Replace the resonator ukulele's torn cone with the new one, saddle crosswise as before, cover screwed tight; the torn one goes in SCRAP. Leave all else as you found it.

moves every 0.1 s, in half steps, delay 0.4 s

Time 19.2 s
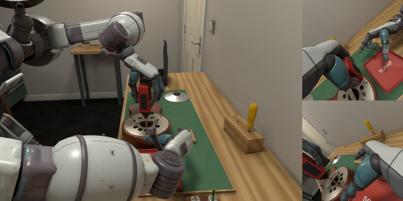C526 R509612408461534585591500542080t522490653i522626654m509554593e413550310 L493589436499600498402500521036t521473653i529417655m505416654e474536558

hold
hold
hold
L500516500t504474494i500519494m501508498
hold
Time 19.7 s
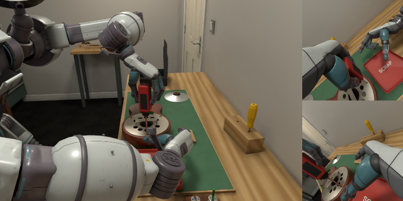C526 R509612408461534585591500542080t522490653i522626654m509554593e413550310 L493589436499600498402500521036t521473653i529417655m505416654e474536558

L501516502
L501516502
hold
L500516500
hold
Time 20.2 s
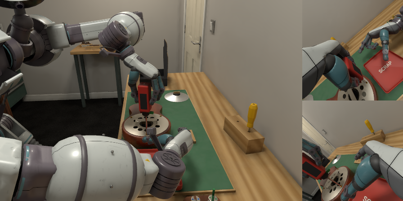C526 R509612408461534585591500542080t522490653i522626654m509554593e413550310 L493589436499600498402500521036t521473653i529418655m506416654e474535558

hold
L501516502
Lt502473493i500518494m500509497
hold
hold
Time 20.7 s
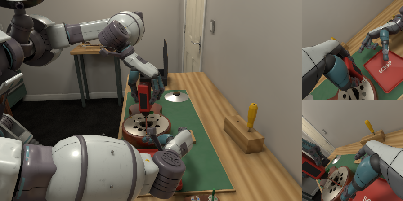C526 R509612408461534585591500542080t522490653i522626654m509554593e413550310 L493589436499600498402500521036t521473653i529418655m506416654e474535558

L502514499
hold
hold
hold
hold
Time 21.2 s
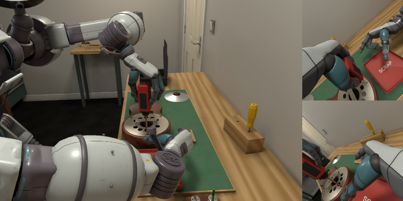C526 R509612408461534585591500542080t522490653i522626654m509554593e413550310 L493589436499600498402500521036t521474653i530418654m506417654e474535558

hold
hold
hold
hold
hold
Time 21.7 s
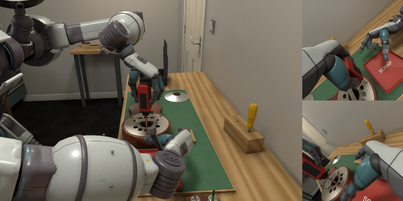C526 R509612408461534585591500542080t522490653i522626654m509554593e413550310 L493589436499600498402499521036t521474653i530418654m506417654e474535558

hold
L501500502
L501486502
L500472500
L498460504
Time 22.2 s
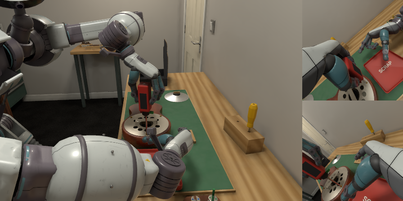C526 R509612408461534585591500542080t522490653i522626654m509554593e413550310 L493589436499600498402499521036t521474653i530418654m506417654e474535558

L485464527e488476527
L472474552e479482553
L463486573e472492569
L459494583501500502500e467500580
L459498583t504473493i499517495e463500581
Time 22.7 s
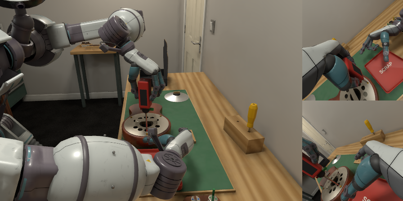C526 R509612407461534585591500542080t522490653i522626654m509554593e413550310 L492582438499600498402499521036t521474653i530418654m506417654e473532561

L458498581e459502578
L458502581e455504578
L461510577e454512577
L472524557e465518556
L485532531e482520529
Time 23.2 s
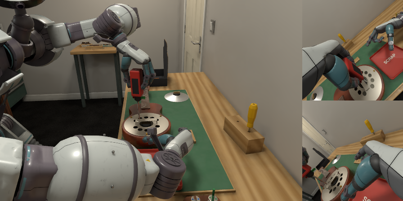C526 R509612408461534585591500542080t522490653i522626654m509554593e413550310 L482580458499600498402500521036t521474653i529418655m506417654e464531582

L493526511e493512513
L500508500501500502500
hold
hold
hold
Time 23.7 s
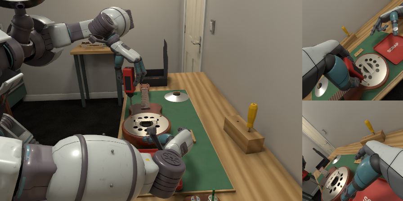C526 R509612408461535585591500542080t522490653i522626654m509554593e413550310 L474586473499600498402499521036t522474653i529417655m506417654e456536595

hold
L501498502
hold
L498498501t502473493
hold
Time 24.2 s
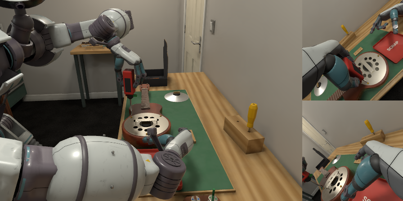C526 R509612408461534585591500542080t522490653i522626654m509554593e413550310 L474587472498600499402499521036t522474653i529417655m506417654e456535595

hold
hold
L500502500
L500508500
L500510500
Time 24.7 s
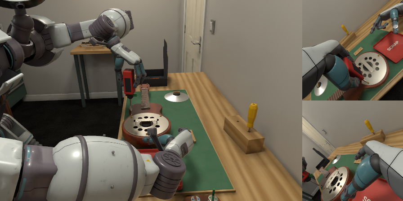C526 R509612408461534585591500542080t522490653i522626654m509554593e413550310 L474587473498600499402499521036t522474653i529417655m506417654e456536595

L498512501
L498512501
L500512500
L500514500
hold
hold
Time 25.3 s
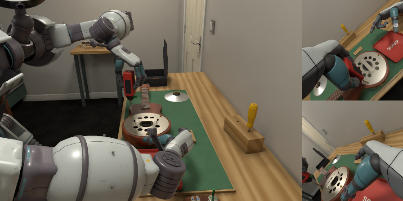C526 R509612408461534585591500542080t522490653i522626654m509554593e413550310 L474589473498600499402499521036t522474653i529417655m506417654e456537595

hold
Lt501473494
hold
hold
hold
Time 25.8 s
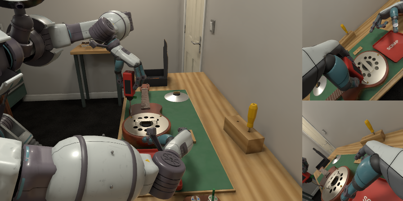C526 R509612408461534585591500542080t522490653i522626654m509554593e413550310 L474589473498600499402499521036t521473653i529418655m506417654e456537595

hold
L501514502
hold
hold
L500514500
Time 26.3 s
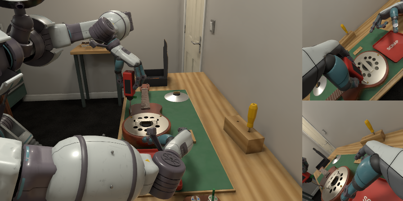C526 R509612408461534585591500542080t522490653i522626654m509554593e413550310 L474589473498600499402499521036t520474653i529418654m506417654e456537595

hold
hold
L501514502t504473493
hold
hold
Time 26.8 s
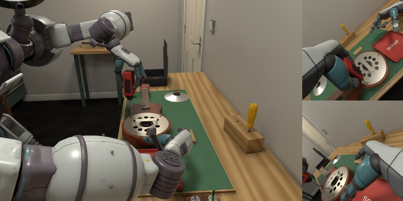C526 R509612408461534585591500542080t522490653i522626654m509554593e413550310 L474588473498600499402499521036t520474653i529418654m506417654e456537595

hold
hold
hold
L500514500
hold
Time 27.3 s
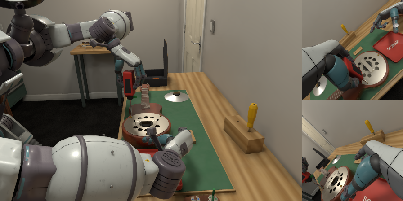C526 R509612408461534585591500542080t522490653i522626654m509554593e413550310 L474588473499600498402499521036t521474653i529418654m506417654e456537595

hold
hold
hold
hold
hold
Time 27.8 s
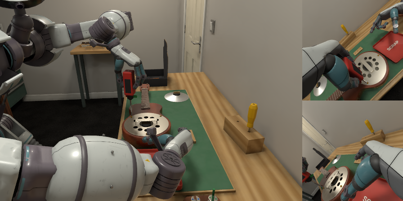C526 R509612408461534585591500542080t522490653i522626654m509554593e413550310 L474588473499600498402499521036t521474653i529418654m506417654e456537595

hold
hold
hold
L499512503
hold
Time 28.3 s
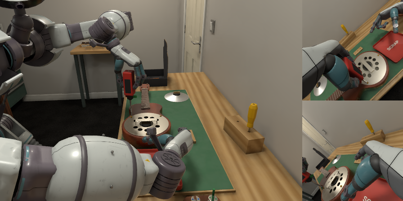C526 R509612408461534585591500542080t522490653i522626654m509554593e413550310 L474589473499600499402499521036t521474653i529418654m506417654e456537595

hold
hold
L500498500
L500486500
L502482499
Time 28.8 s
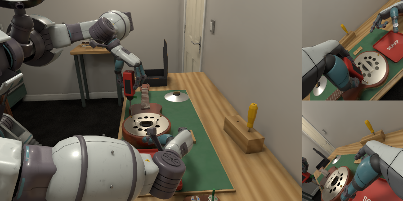C526 R509612408461534585591500542080t522490653i522626654m509554593e413550310 L474589473499600499402499521036t521474653i529418654m506417654e456538595

L499482498
L497490499
L497498499502500499500
hold
hold
